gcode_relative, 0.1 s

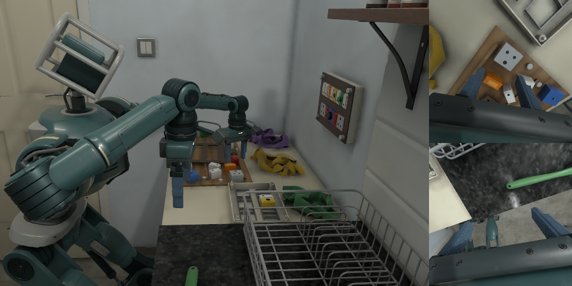R 382 -298 249, 0 0 -100, 0 -100 0, 110. L 503 253 91, 0 0 -100, -81 -58 0, 58. Base. Camera 488 -971 617, -5 93 -36, 100 6 2

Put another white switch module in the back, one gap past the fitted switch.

T2 G91 G1 X-14.3 Y25.2 Z0.2 A0.3 B-0.2 C3.9 S58.2
